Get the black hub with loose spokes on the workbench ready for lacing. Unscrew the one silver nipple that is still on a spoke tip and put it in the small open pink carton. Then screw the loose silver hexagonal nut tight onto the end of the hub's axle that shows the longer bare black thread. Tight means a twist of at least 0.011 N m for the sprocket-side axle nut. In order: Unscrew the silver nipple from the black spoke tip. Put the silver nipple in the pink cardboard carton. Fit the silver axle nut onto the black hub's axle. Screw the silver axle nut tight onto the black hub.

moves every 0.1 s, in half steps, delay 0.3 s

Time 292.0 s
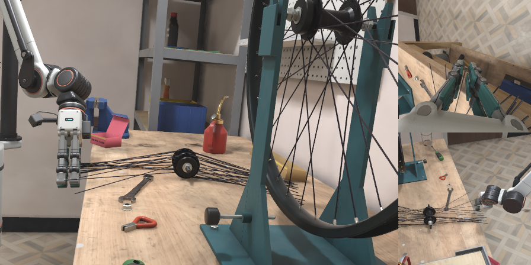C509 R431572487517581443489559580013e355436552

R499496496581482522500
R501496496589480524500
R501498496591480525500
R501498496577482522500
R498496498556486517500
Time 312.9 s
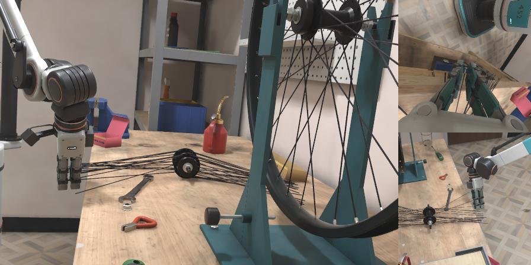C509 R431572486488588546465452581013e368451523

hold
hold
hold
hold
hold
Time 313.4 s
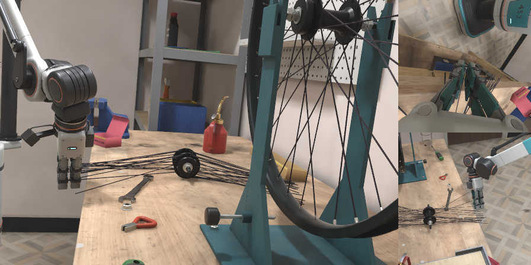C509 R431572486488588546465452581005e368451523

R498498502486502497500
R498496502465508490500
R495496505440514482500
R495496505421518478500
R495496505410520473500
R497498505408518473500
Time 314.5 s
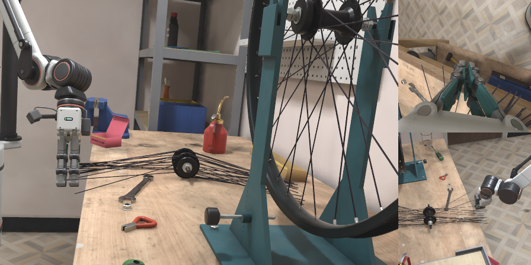C509 R430572487513590459483543589005e352435550

hold
R498498500515496505500
R500498500544490514500
R500498498567486519500
R501496496581482522500
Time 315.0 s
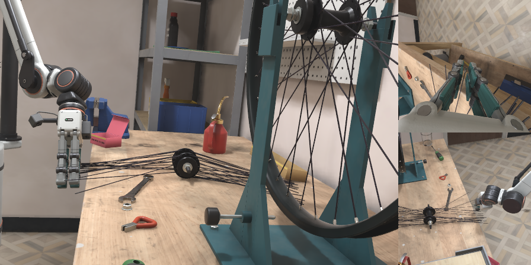C509 R431572487516581443490559580013e355436551

R501496494589480524500
R501496494589480524500
R501496496577482522500
R498496498556488517500
R498498502535492510487
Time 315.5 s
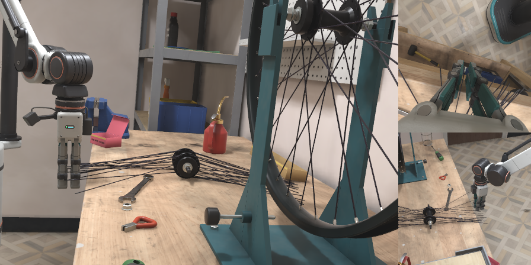C509 R431572487500599512470489595013e357439540

R498498502
hold
hold
R498498502486504497500
R498498502465508490500
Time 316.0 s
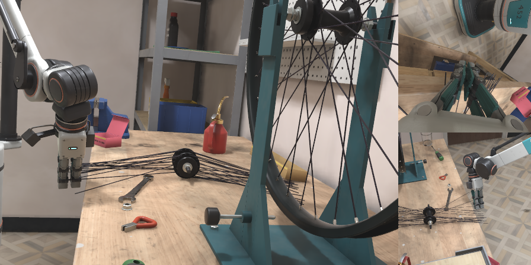C509 R431572486487588546465452581005e368451523

R497496505440514482500
R497496505421518478500
R497496505412518474500
R497498505408518473500
R497496503417518475500
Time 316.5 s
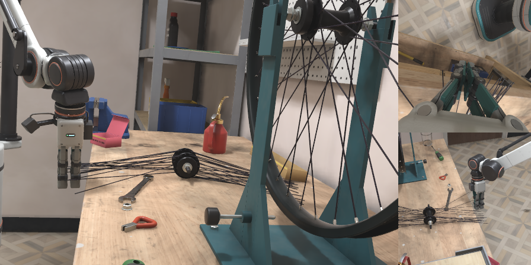C509 R431572486498599516470484594005e361443533

R497496503437512480500
R500496502462506487510
R500496502485504495507
hold
R496498499
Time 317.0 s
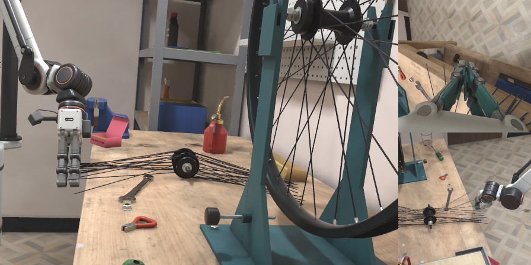C509 R431572487515583446488556582005e354436551

hold
hold
R498498500516496504500
R498498498542490512500
R499498496565486519500
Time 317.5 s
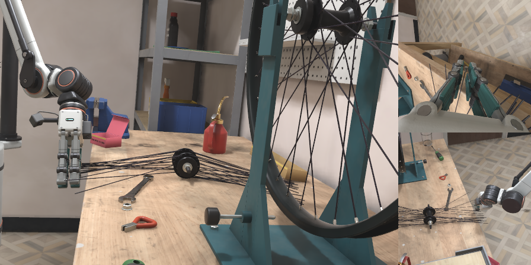C509 R431572487516581443489558580013e355436551

R501496496581482524500
R501496496588480526500
R501496496589480524500
R499498496577482522500
R498498498556488517500
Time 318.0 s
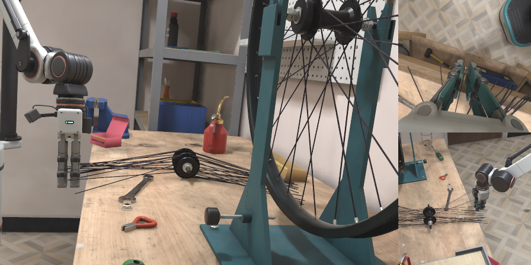C509 R431572487504600494473506596013e353437545

R498498502535494510500
hold
hold
R500498500500500500500
hold
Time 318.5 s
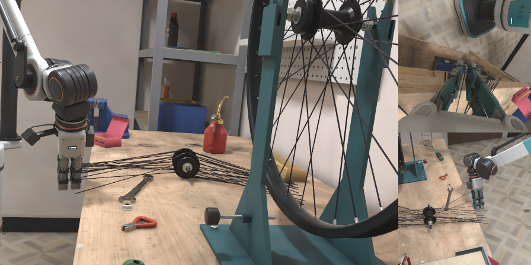C509 R431572486488588546466453581013e368450523

R500498500500500500487
hold
hold
hold
hold
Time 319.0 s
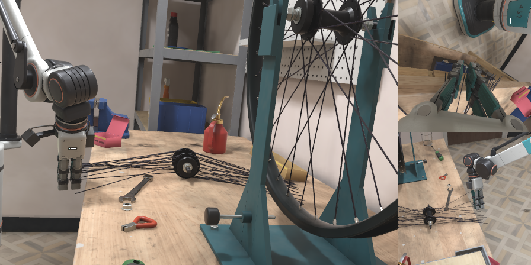C509 R431572486487588546466452581013e369451523

hold
R498496500492502498500
R496496499477504493500
R495496503462506487500
R497496505450510485500
R497496503444512483500
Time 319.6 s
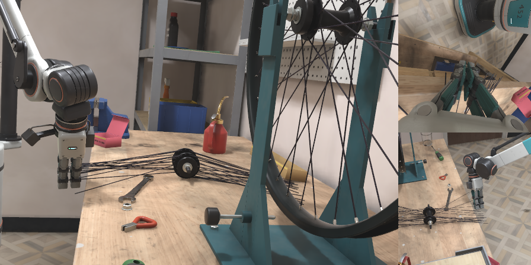C509 R431572486488589544466454582005e368450524

R497496503441512480500
R497496503439514480500
R495496503440514482500
R497498503444512483500
R498498502448512484500
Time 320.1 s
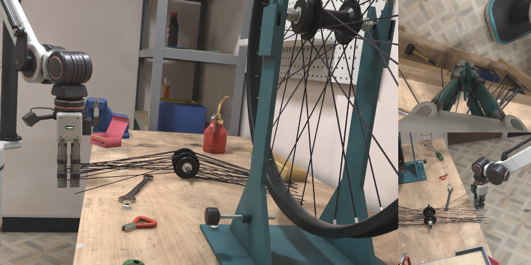C509 R431572486504600500471501596005e355438541

R498496502456510486500
R497496503467506491500
R498498502481504494500
hold
R498498500498500500500
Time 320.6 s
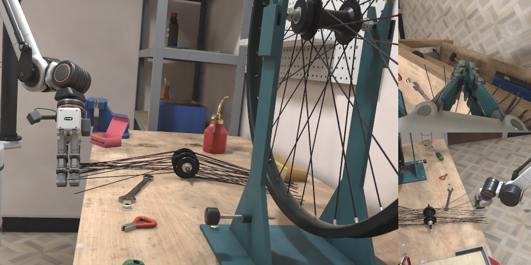C509 R431572487515588454485548587005e353435551

hold
hold
R494498499
R492500498
R492500498
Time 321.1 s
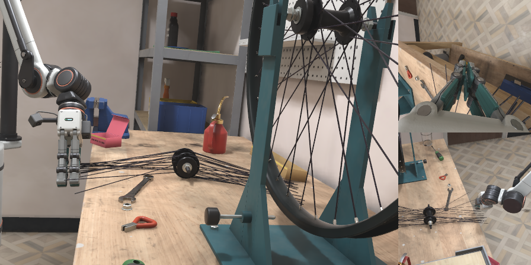C509 R431572487517580443489559580005e355436552

R494498499
hold
hold
hold
hold
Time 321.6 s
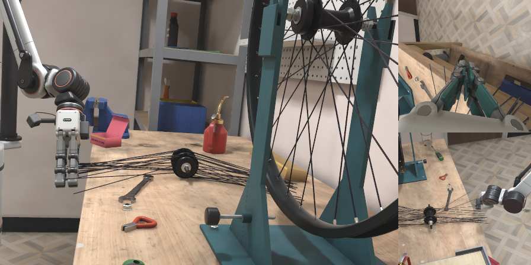C509 R430572487517580443489559580005e355436551

hold
R496496499
hold
hold
hold
R500496500
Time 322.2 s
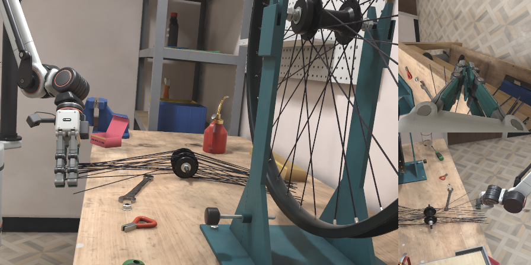C509 R430572487517580443489559580005e354436551

R502496500
R504496501
R502496500500500500510
R500498502500500500507
hold
hold
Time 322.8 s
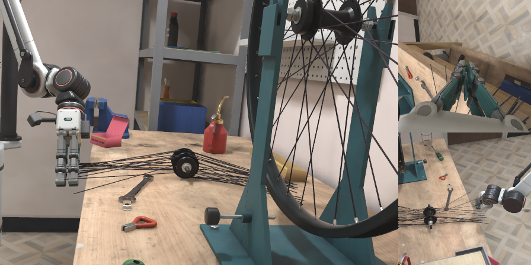C509 R430571487516580443489559580005e354436552

R498498500506498501500
R498498498529494509500
R497498497556488517500
R497498495575484521500
R499496496587482524500
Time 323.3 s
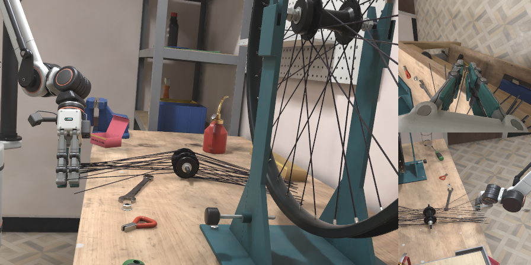C509 R430572487516583447487555583013e354436551

R501496496590480527500
R501498496585480525500
R501498496567484519500
R498496500546490513487
R496496501523494505500
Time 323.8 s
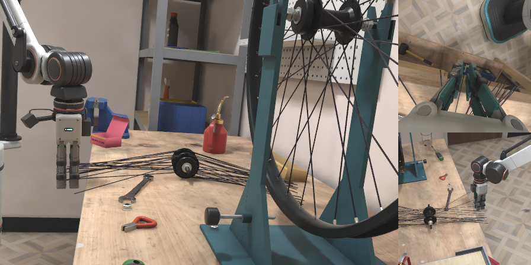C509 R431572486497598520468480593013e358440537

hold
hold
R500498502498502500500
R500498502484504496500
R498496502469506491500
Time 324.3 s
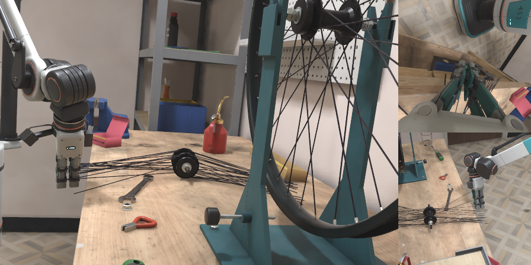C509 R430572486488588546465452581005e368451523

R497496503456510486500
R497496503446512484500
R497496503440514482500
R497496503438514482500
R497498503440512482500
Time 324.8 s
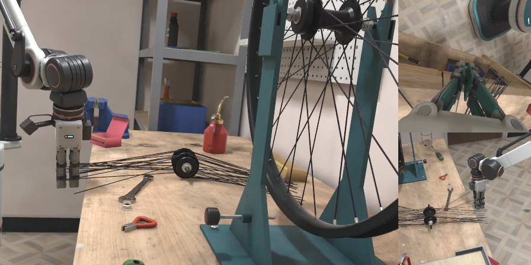C509 R430572486497597523468477592005e362444531

R497498503440512482500
R498496502444512483500
R498496502452510485500
R498498502464508488500
R498498502474506490500
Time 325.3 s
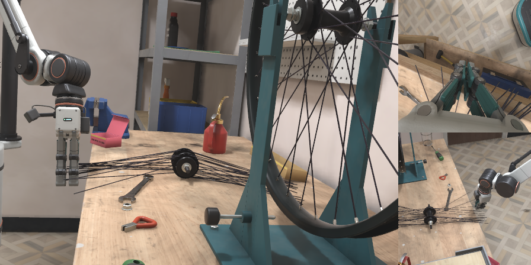C509 R430572487511595472479530593005e351435548

R498496502
R498496502496500499500
hold
hold
R496498499
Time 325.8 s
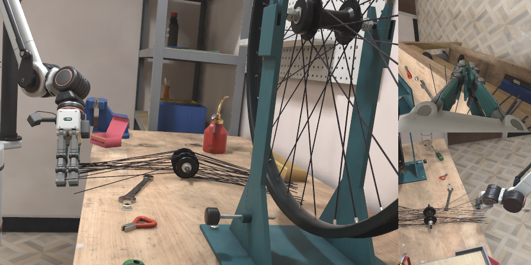C509 R430571487517581444489558581005e354436552

R492500498
R492500498
R492498498
hold
hold
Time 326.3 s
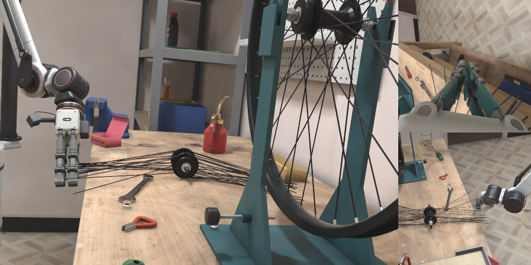C509 R430572487517581443489559580005e354436552

hold
R502498500
R506496501
R506496501
R504496501500500500510
R500496502500500500507
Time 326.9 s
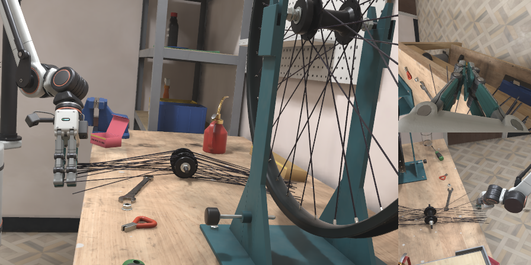C509 R429572487517581443489559580005e354436551

hold
hold
R498498498504500501500
R497500497529496509500
R497502497556490517500
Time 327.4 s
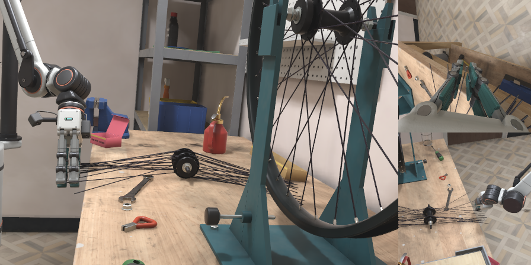C509 R430572487516581443489559580015e354436552

R497500493575484521500
R499496494587480524500
R499494496589480524500
R499496496585480523500
R499498496567484519500
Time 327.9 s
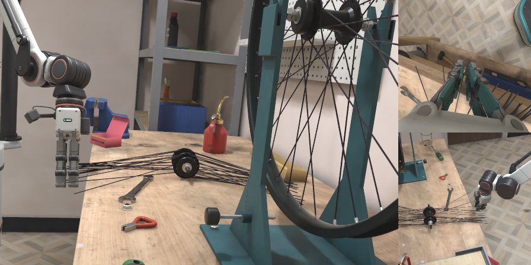C509 R430572487509597478478524595013e352436547

R498498498546490513487
R497496503523494505500
R498496502
hold
R498498500498502500500
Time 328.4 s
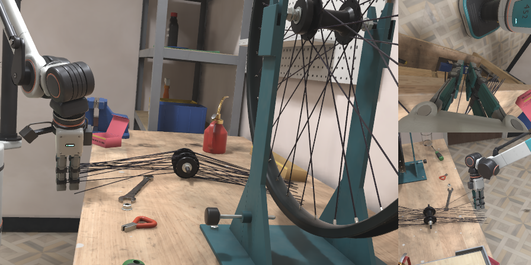C509 R431572486489589544466455583013e367450524

R498498500484504496500
R498496502469506491500
R497496505456510488500
R497496503446512484500
R497496503440512482500
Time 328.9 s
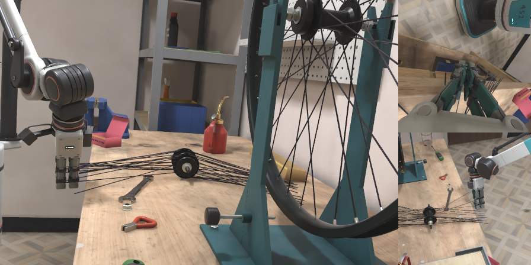C509 R430572485489589545466455582005e367449525

R497496503440514482500
R497498503440514482500
R498498502440512482500
R498496502444512483500
R497496503450510485500
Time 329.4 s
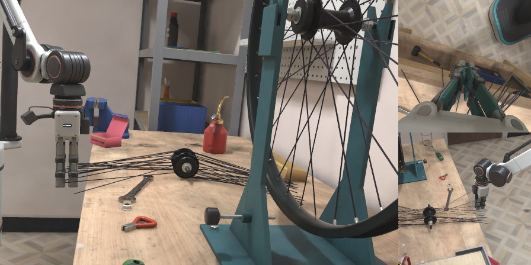C509 R430572486505600495474507596005e354437543

R499496504462508487500
R500496502475506492500
R498498500486502497500
hold
hold
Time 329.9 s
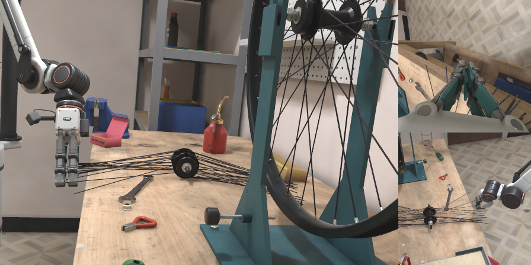C509 R430572487516584448488554583005e353436551

hold
R494498499
R492498498
R492498498
R494500499
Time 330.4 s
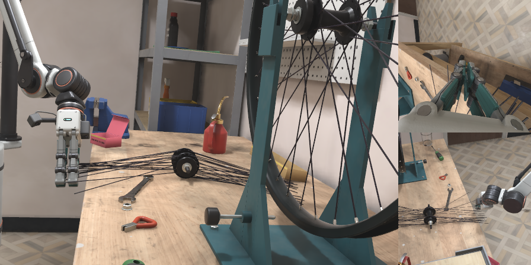C509 R430572487516581443489559580005e355436552

hold
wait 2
R500496500
R504496501
R505496503
R503496503500500500510
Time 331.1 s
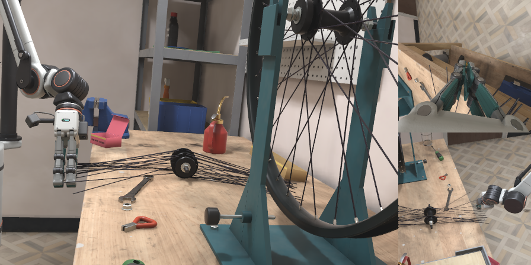C509 R429572487516581443489559580005e354436551

R500496500500500500507
hold
hold
R496498499506500501500
R498498500529494507500
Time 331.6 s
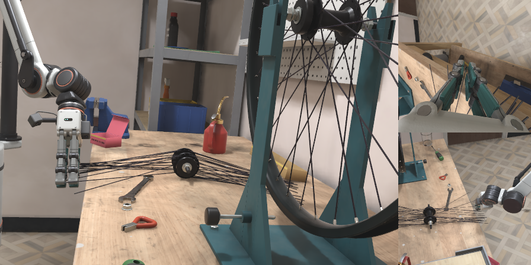C509 R430572487516581443489559580011e355436551

R500498498556488515500
R499496496575484521500
R501496496585480523500
R501496494589478524500
R501496494587480524500
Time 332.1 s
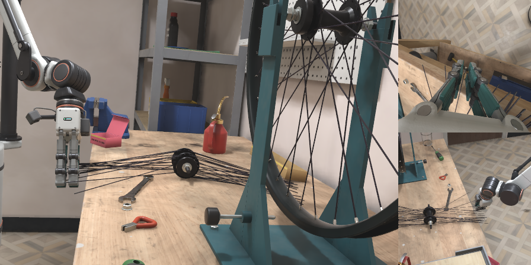C509 R430572487513592463483539590013e351435550

R499496496567484519500
R498496500544490512487
R497496503523494507500
hold
hold
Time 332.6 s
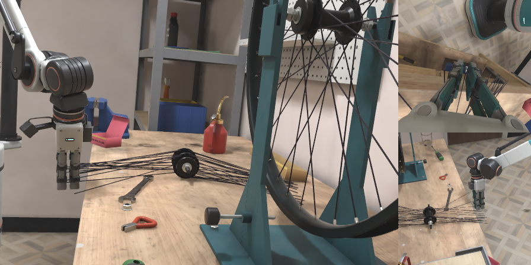C509 R431572486492592537466462586013e365447527

R498498500498502500500
R498498500485504495500
R498498502469508491500
R497496503454510486500
R497496503446512484500
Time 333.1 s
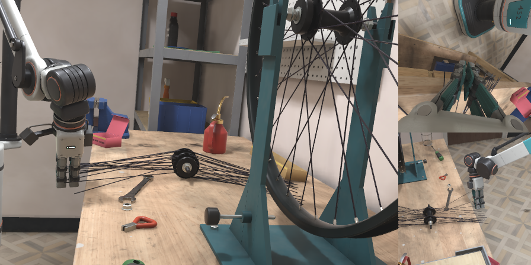C509 R430572486488588546466453581005e368450523

R497496505442514483500
R497496503440512482500
R497498503438512482500
R498498502440514482500
R498498502444512483500
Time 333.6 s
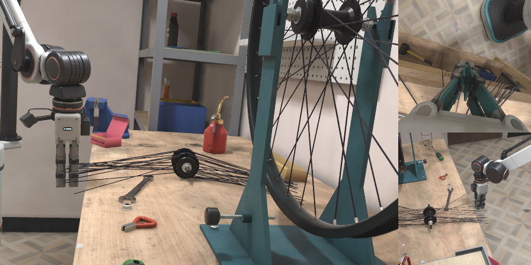C509 R430572486502600506471495596005e356439539

R500498502452510485500
R499496504464508488500
R498496502476506490500
R498496500487502495500
hold
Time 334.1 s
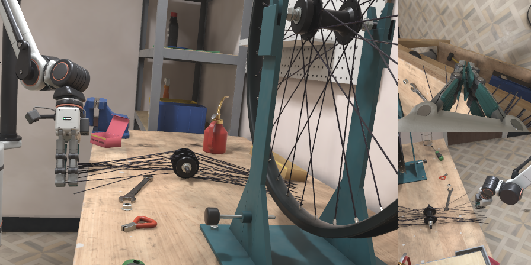C509 R430572487515587454486548586005e352435551

R498498502
R498498502500500500500
hold
R496498499
R492500498
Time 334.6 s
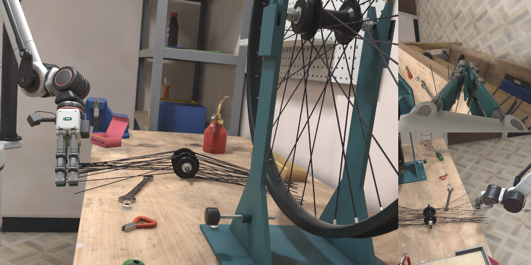C509 R430571487517581443490559580005e354436552

R492500498
R494498499
hold
R496498499
hold
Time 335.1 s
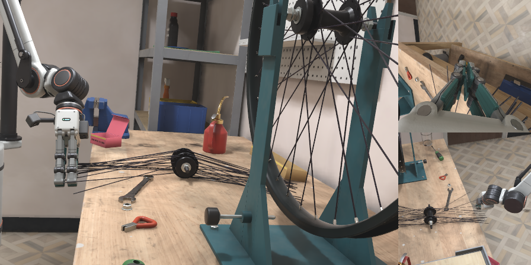C509 R429572487517581443490559580005e354436552

hold
R502496500
R504496501
R504496501
R504496501500500500510
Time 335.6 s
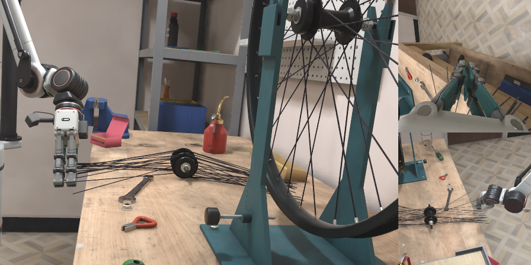C509 R429572487517581443490559580005e354436552

R500496502500500500507
R498498502
hold
R498498498504500501500
R498498498529494509500
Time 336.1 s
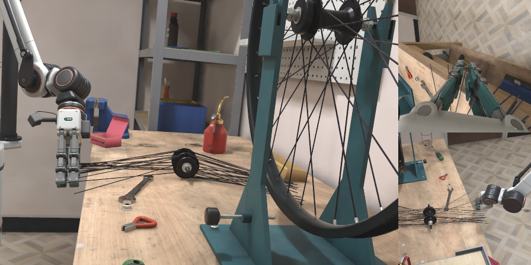C509 R430571487516581443490559580012e354436552

R498500498556488517500
R497498495575484523500
R499496496587480524500
R501496494589480524500
R499496494585480523500
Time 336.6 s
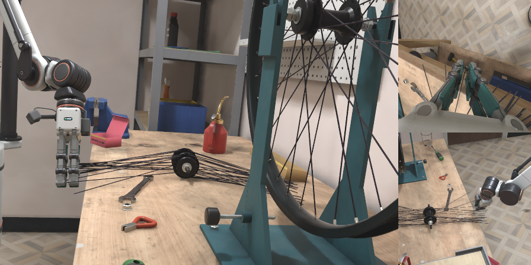C509 R430572487512592463483539590013e351435550

R499496496567484519500
R498496500546490513487
R497496503523496507500
hold
R498498502
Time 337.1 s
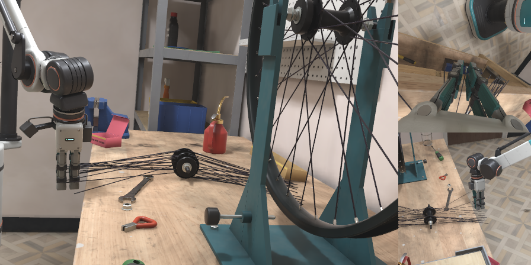C509 R431572486491593537466462586013e365447527

R498498500498500500500
R498498500485502495500
R498498502469506491500
R497496503456510486500
R497496503446512484500
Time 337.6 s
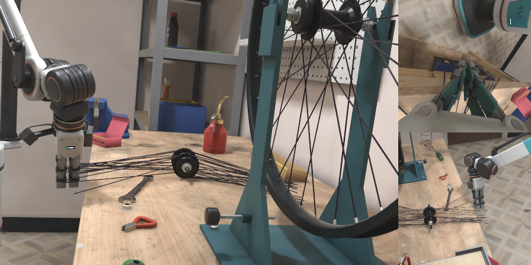C509 R430572486488588545466453582005e368450523

R497496503442514483500
R497496503440514482500
R497498503438512482500
R497498503440512482500
R497496503444512483500
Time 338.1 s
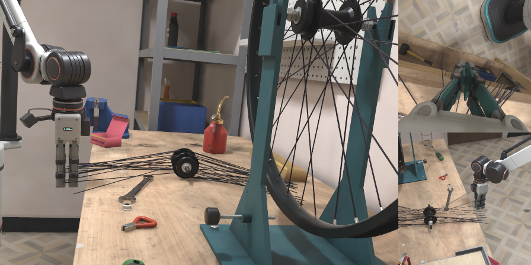C509 R430572486500599512470489595005e356439539

R498496502450510485500
R498496502462508487500
R500498502476506490500
R500498502487502495500
R498498500496500499500
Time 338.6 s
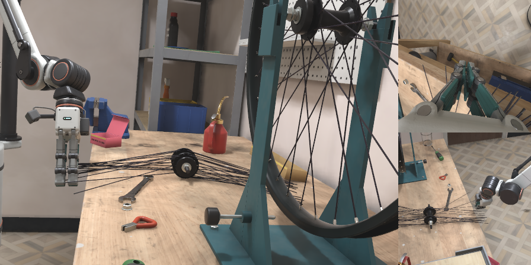C509 R430572487514587453485548586005e352435551

hold
hold
R494498499
R492498498
R492498498
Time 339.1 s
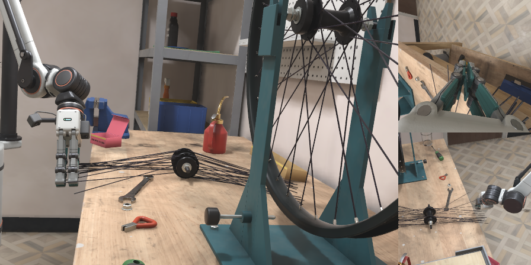C509 R430572487517580443490559580005e355436552

hold
hold
hold
R494500499507500504500
R490500498515498505500
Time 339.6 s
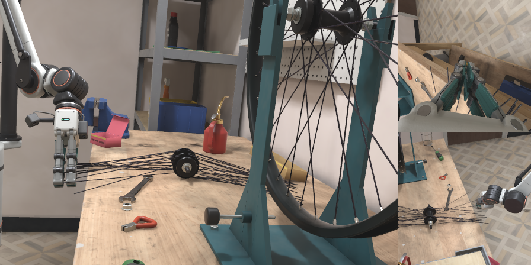C509 R429572487517581443490559580005e354436551

R489498495518496504500
R489498495518494504500
R486498497517494506500
R488498497519496506500
R487500495521496507500
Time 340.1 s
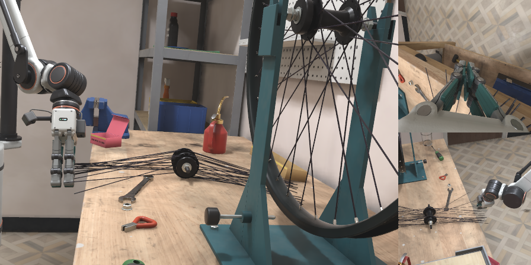C509 R428572486515586451487551585005e352435551

R485502495521496507500
R483500494523496505500
R483500494525494508500
R483502494525494508500
R483500494525494508500
